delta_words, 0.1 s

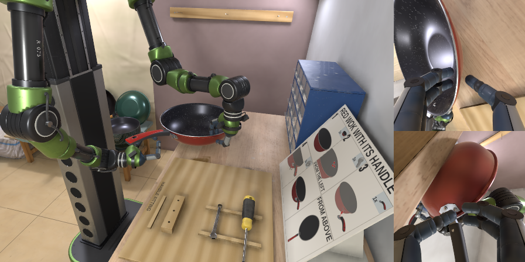R -144 517 850, 77 -40 51, -64 -54 55, 8, tips 0 -13 129, 12 12 130, -12 12 131. L 84 483 817, -30 79 54, 37 62 -70, 20, tips 0 19 144, 12 -18 146, -12 -18 146. Base. Camera 1439, 1 49 87, 100 -2 0

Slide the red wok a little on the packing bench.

R right 0 open 1t500500500i500500500m500500500 L right 0 close 4t500498501i500503501m500503501 B500500500
